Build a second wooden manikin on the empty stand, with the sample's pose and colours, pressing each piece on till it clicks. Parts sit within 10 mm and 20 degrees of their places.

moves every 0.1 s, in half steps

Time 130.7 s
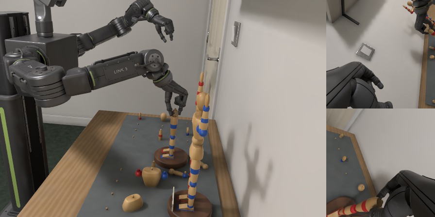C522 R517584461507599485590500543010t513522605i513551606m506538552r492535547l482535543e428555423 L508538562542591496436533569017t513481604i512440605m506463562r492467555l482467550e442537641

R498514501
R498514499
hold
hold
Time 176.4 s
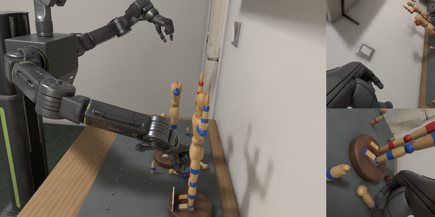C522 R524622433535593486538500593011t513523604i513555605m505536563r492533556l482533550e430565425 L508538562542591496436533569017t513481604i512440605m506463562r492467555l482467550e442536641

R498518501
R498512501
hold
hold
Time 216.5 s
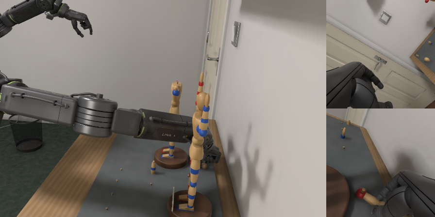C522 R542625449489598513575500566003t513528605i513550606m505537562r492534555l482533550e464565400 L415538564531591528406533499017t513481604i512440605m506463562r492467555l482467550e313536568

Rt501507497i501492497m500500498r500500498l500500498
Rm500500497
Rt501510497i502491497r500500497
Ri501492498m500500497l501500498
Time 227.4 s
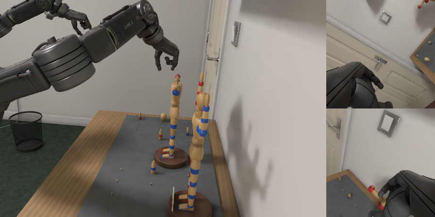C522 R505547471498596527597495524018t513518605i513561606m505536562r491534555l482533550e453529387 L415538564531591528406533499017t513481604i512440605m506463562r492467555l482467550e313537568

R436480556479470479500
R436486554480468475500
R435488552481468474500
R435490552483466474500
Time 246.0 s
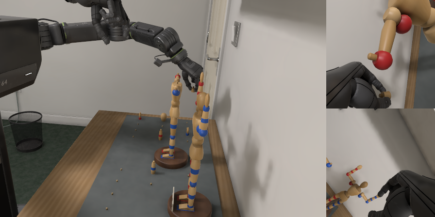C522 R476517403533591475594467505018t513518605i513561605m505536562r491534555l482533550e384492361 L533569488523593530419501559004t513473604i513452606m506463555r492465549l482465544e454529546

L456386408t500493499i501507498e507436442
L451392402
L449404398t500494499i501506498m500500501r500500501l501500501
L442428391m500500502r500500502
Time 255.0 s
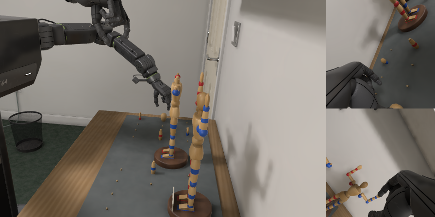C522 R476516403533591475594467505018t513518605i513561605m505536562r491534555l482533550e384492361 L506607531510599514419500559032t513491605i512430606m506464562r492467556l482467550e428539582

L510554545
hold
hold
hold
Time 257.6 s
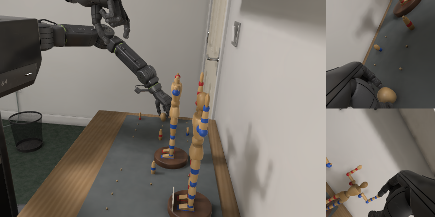C522 R476516403533591475594467505018t513518605i513561605m505536562r491534555l482533550e384492361 L508620538510598514419500559016t513482605i513444606m506464562r492467556l482467550e430543580

Lt500490498i501511497m500500497r500500497l500500498
Lt501490498
Lt501488497i502511497m500500497l501500498
Lm500500497r500500498l501500498
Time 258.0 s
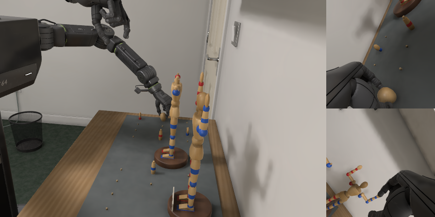C522 R476517403533591475594467505018t513518605i513561605m505536562r491534555l482533550e384492361 L508620538510598514419500559015t513482605i513445606m506464559r492467553l482467548e430543580

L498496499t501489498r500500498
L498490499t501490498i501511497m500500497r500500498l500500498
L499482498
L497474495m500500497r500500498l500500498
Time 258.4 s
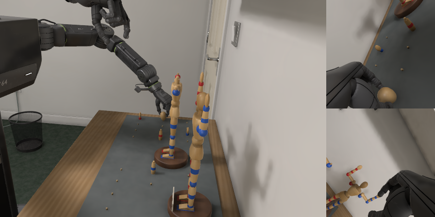C522 R476517403533591475594467505018t513518605i513561605m505536562r491534555l482533550e384492361 L509618538510598514419500559015t513482604i512446606m506463556r492467551l482467546e429542581

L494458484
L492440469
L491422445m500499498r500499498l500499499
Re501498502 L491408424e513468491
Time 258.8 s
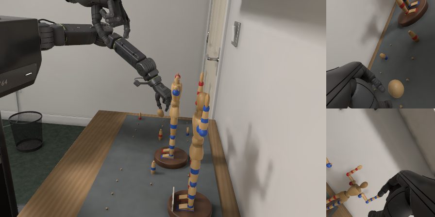C522 R476516403533591475594467505018t513518605i513561605m505536562r491534555l482533550e384492361 L508611534511598514419500559010t513479604i513449605m506463554r492467549l482467544e428540582

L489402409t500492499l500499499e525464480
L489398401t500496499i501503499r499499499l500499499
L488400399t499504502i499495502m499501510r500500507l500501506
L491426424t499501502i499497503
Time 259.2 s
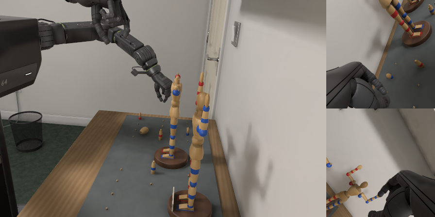C522 R476517403533591475594467505018t513518605i513561605m505536562r491534555l482533550e384492361 L506593517511598514419500559001t513473603i514454604m505464557r492466551l482467546e432535579

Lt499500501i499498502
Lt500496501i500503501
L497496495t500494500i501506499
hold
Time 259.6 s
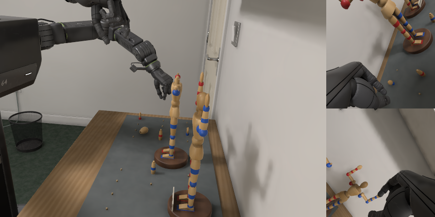C522 R476517403533591475594467505018t513518605i513561605m505536562r491534555l482533550e384492361 L506590514510598514419500559000t513469605i514456605m505464562r492466555l482467550e434533577

Lt500494500
L496504499498500501500t500502500i499493500
L492512498492500506500t500508499i498488500
L487522496484500512500t500515499i499483500
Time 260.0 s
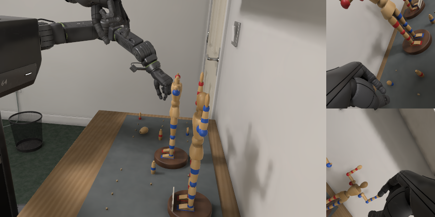C522 R476517403533591475594467505018t513518605i513561605m505536562r491534555l482533550e384492361 L505590513509599512419500559002t513472604i513450605m505463563r492466555l482467550e434533577

L481532494476500518500t500518500i499481500
L475540493469500522500t500517500i500483500
L471546492464500525500
L471548492461500526500i500495500
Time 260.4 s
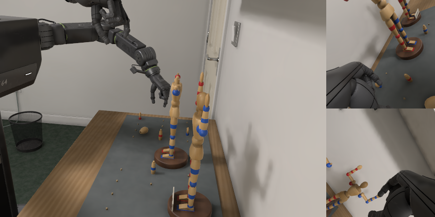C522 R476517403533591475594467505018t513518605i513561605m505536562r491534555l482533550e384492361 L501597512497600496419500559030t513490604i513431605m505463563r492466555l482467550e432536578

L471550492461500528500
L470550489461500528500
L470550489461498528500
L469550491461498528500
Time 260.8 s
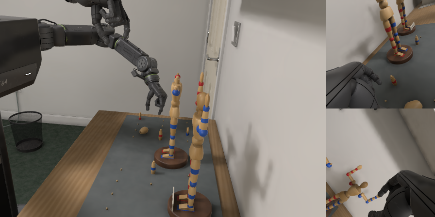C522 R476517403533591475594467505018t513518605i513561605m505536562r491534555l482533550e384492361 L497604509481595475419500559032t513491604i513430605m505463563r492466555l482467550e431541579

L469550491461498528500
L469550491461500528500
L470548489461500526500
L472550490464498525500
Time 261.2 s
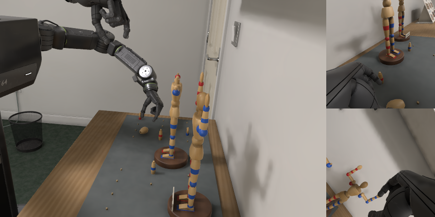C522 R476516403533591475594467505018t513518605i513561605m505536562r491534555l482533550e384492361 L491612507467584456419500559032t513491604i513430605m505463563r492466555l482467550e430548579

L478552489469498520500
L486550492477498514500
L492538493487500509500
hold
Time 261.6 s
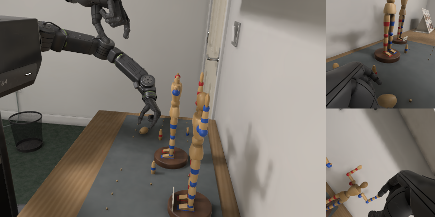C522 R476517403533591475594467505018t513518605i513561605m505536562r491534555l482533550e384492361 L489618506461575446419500559032t513491604i513430605m505463563r492466555l482467550e430555578

L497510497498500501500
hold
hold
hold
L499514502499500502500t500495500i500504500
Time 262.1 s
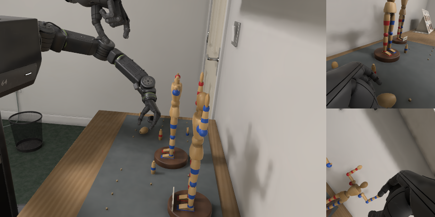C522 R476517403533591475594467505018t513518605i513561605m505536562r491534555l482533550e384492361 L489619506461574446419500558032t513491604i513430605m505463563r492466555l482467550e430556577

L499526502499500504500t500494500i500505500
L499532502i500505500
L498528499t500496500i500505500
Lt500496500i500505500
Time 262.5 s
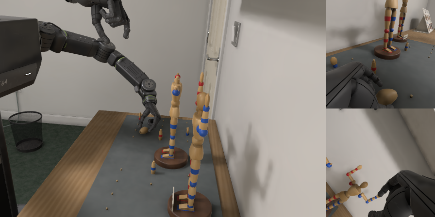C522 R476517403533591475594467505018t513518605i513561605m505536562r491534555l482533550e384492361 L489623506460573445419499559023t513486604i513436605m505464562r492466555l482467550e431558576

L498510499i500505500
Lt500496500i500505500
Lt500496500i500505500
Lt500496500i500505500
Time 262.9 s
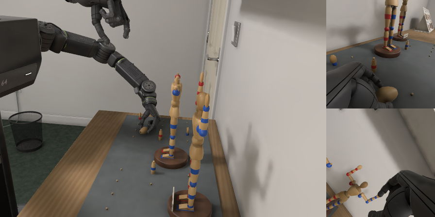C522 R476517403533591475594467505018t513518605i513561605m505536562r491534555l482533550e384492361 L489624506460573445419499558016t513481604i513441605m505464562r492466555l482467550e431559576

Lt500496500i500505500
Lt500499500i500502500
Lt500495499i500506498m500500498r500500499l500500499
Lm500500497r500500497l500500498
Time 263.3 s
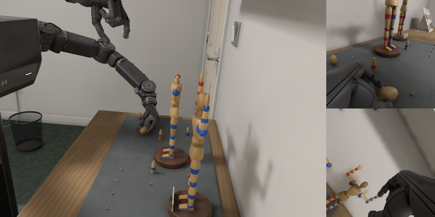C522 R476517403533591475594467505018t513518605i513561605m505536562r491534555l482533550e384492361 L489624506460573445419499558014t513480605i513444605m505464561r492466555l482467549e431559576

Lt500492498i500507498l501500498
L498500499i501506499m500500497l501500498
L498496499r499500498l501500498
L498490499t500494499m500500497
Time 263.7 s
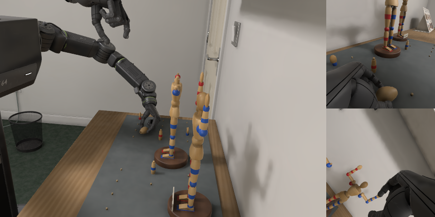C522 R476517403533591475594467505018t513518605i513561605m505536562r491534555l482533550e384492361 L489624506460573445419499558013t513479604i513444605m505463558r492466552l483467547e431559576

L498482499
L498474499501500498500r500499499l500499499
L499464498506502493500
L500454494516506488500
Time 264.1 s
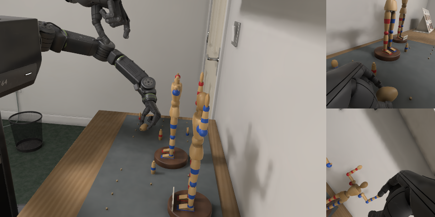C522 R476517403533591475594467505018t513518605i513561605m505536562r491534555l482533550e384492361 L489619506461575447419499559014t512480604i513444605m505463556r492465550l482466546e431557577

L501444484526510481500
L505432474533512474500
L509426463536512471500
L511420455539514468500
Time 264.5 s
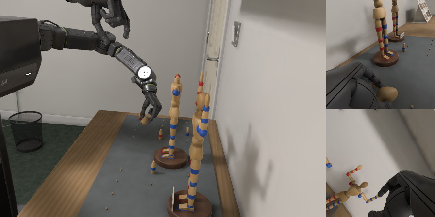C522 R476517403533591475594467505018t513518605i513561605m505536562r491534555l482533550e384492361 L490610502469587463423499563014t512480604i513444605m505464556r492465550l482466546e432549578

L514418446539514468500
L517416440537514465500
Re501498502 L519414435537514465500e543436458
L521410429538514463500
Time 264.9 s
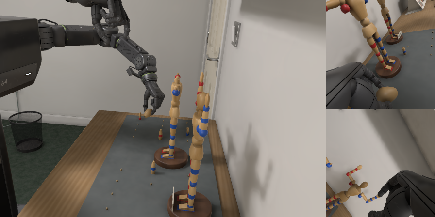C522 R476517403533591475594467505018t513518605i513561605m505536562r491534555l482533550e384492361 L494597494484597484428499569014t512480604i513444605m505464556r492465550l482466546e437540574

L521406427536514463500
L520400425536514463500
L521394423534514462500
L521390423534514462500e541430422
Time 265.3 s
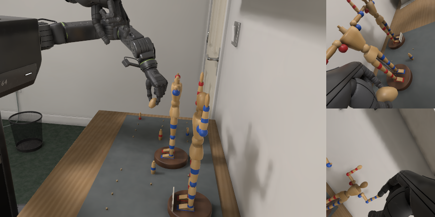C522 R476517403533591475594467505018t513518605i513561605m505536562r491534555l482533550e384492361 L498583484500600501433499574014t512480604i513444605m505464556r492465550l482466546e444530565

L520386425533514460500e533422422
L520384425533514460500
L521382427533514460500t501493499m500499499r500499499l500500499
L521382429531514459500
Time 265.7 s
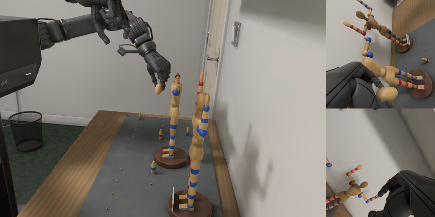C522 R476517403533591475594467505018t513518605i513561605m505536562r491534555l482533550e384492361 L502565473522596518439500579014t512480604i513444605m505463556r492465550l482466545e449519552

L524386432531514457500
L527394435529514456500e503434418
L532410441527514458500
L537430446527514458500
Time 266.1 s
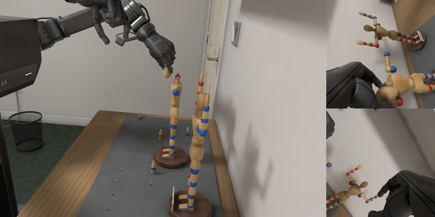C522 R476517403533591475594467505018t513518605i513561605m505536562r491534555l482533550e384492361 L507547462545584530445500583014t513480605i513444605m505463555r492464549l482466545e450509540

L539464459523512463500
L540492470517510470500
L528508483510508480500
L516510494505504489500
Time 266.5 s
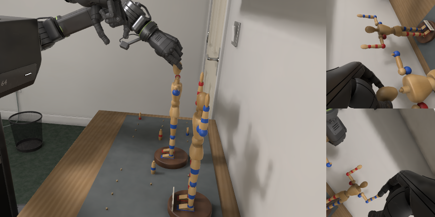C522 R476517403533591475594467505018t513518605i513561605m505536562r491534555l482533550e384492361 L514543457560572536449499586014t513480605i513444605m505463555r492464549l482466545e451507532

L504506499
hold
hold
hold
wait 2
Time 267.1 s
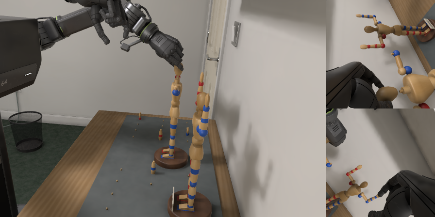C522 R476517403533591475594467505018t513518605i513561605m505536562r491534555l482533550e384492361 L515543456562570536450500587014t513480605i513444605m505463555r492464549l482466545e451507531

L499500504
L498500506
hold
hold
hold
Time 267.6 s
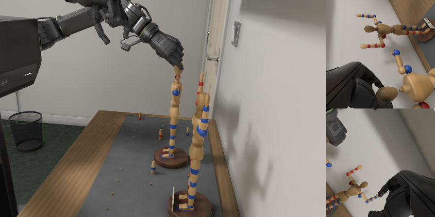C522 R476517403533591475594467505018t513518605i513561605m505536562r491534555l482533550e384492361 L515543457562570536450500587014t513480605i513444605m505463555r492464549l482466545e451507532

L498502501
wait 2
L498504501502500499500
L496506501
L496510501503500497500
L496510501502500499500
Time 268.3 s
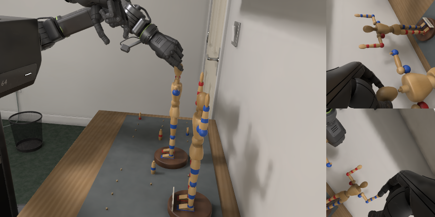C522 R476517403533591475594467505018t513518605i513561605m505536562r491534555l482533550e384492361 L515544457562569537450499587014t513480605i513444605m505463555r492464549l482466545e451507532

L498510501
L497510503
L497512503
L498514501
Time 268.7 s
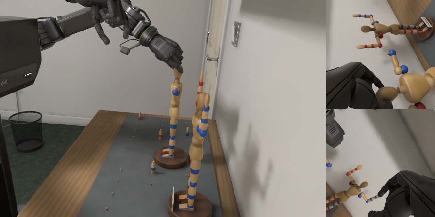C522 R476517403533591475594467505018t513518605i513561605m505536562r491534555l482533550e384492361 L515545457562569537450498587014t513480605i513444605m505463555r492464549l482466545e452508532

L499512502
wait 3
L498502501t501497499i500503499
L498500501t501500500i501500500
Lt500501500i500499500
Lt500502500i500498500
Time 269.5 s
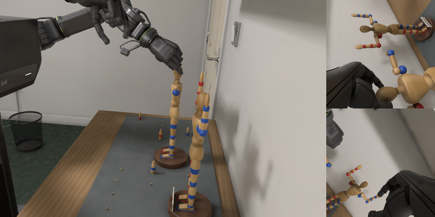C522 R476517403533591475594467505018t513518605i513561605m505536562r491534555l482533550e384492361 L515547457562569537450498587016t513481605i513442605m505463555r492464549l482466545e452508531

L498498501t500502500i500498500
L498494501t500503500i500497500
L498474501t500504500i500494500m500501503r500500502l500500501
L497454503498500501500m500501504l500500503
L496454507491496510500m500500505r500502505
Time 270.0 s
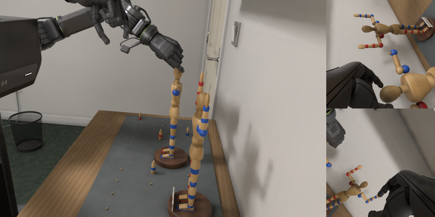C522 R476517403533591475594467505018t513518605i513561605m505536562r491534555l482533550e384492361 L515545457562569537450498587021t513484604i513438605m505463557r492465550l482466545e451507531

L495468511483494522500m500500504r500502503e493488508
L496484515478492531500r500501503l500500501
L495492517475490536500m500500502r500500502l500500501
L495496517472490538500l500500501
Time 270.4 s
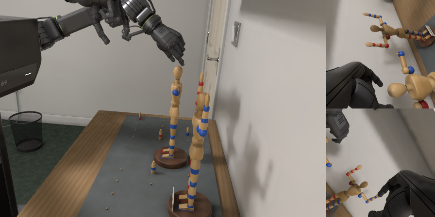C522 R476517403533591475594467505018t513518605i513561605m505536562r491534555l482533550e384492361 L514539458551580532447500585024t512486604i513436605m505463562r492466555l482466548e451506533

L493498517472490538500l500500501
L493498517472490538500
L493498517472490538500
L494498519472490538500l501501501
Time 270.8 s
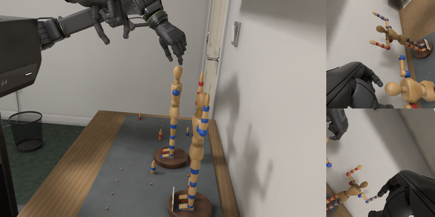C522 R476517403533591475594467505018t513518605i513561605m505536562r491534555l482533550e384492361 L513539460533591523443501582024t512486604i513436605m505463562r492466555l482466549e451509536

L495498517475490536500
L496498513481492528500
L496500507489496516500
hold
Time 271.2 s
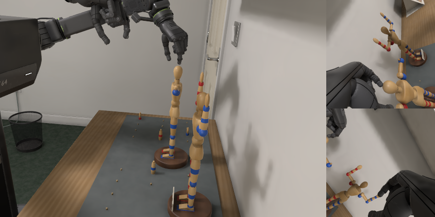C522 R476517403533591475594467505018t513518605i513561605m505536562r491534555l482533550e384492361 L512539462514598511439500579024t512486604i513436605m505463562r492466556l482467550e452511537

hold
hold
L498506501
L497512503
L497518503
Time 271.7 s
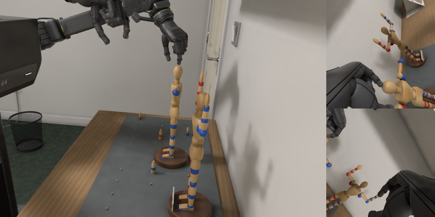C522 R476517403533591475594467505018t513518605i513561605m505536562r491534555l482533550e384492361 L512540462514598511439500579024t512486604i513436605m505463562r492466556l482467550e452512538

L499520502
L499524502
L501528502
L503528503i500501500
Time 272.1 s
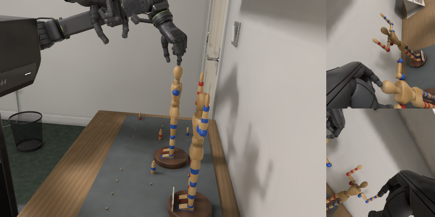C522 R476516403533591475594467505018t513518605i513561605m505536562r491534555l482533550e384491361 L511540462515598510439501579024t512486604i512435605m505463562r492466556l482467550e452513539

hold
Li501502501
hold
hold
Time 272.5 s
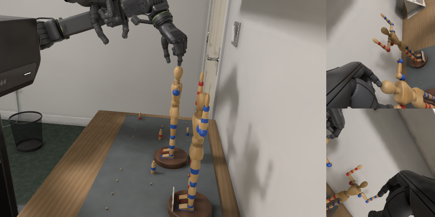C522 R476516403533591475594467505018t513518605i513561605m505536562r491534555l482533550e384492361 L512541462516598509439503579024t512486604i511435605m505463562r492466556l482467550e452513539

L499510504t500499500i501501501
L497498503t501488498i503511499m500500499r500500499l500500499e496484491
L497488503t502474493i504526494m500500497r500500497l500500498
L494484498t504461484i506538484
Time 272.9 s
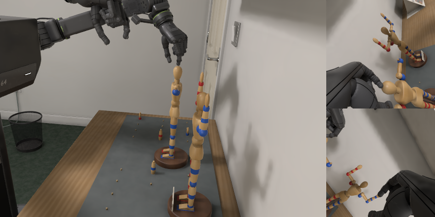C522 R476517403533591475594467505018t513518605i513561605m505536562r491534555l482533550e384492361 L512541462514598510439501579009t513475603i514444604m505463561r492466555l482467549e452512538

L478484483502504501500t499508502i499494502m500500501r500500501l500500501
L460496465502508501500i498482505r500500502
L448526449
L446560441500506500500i499492501
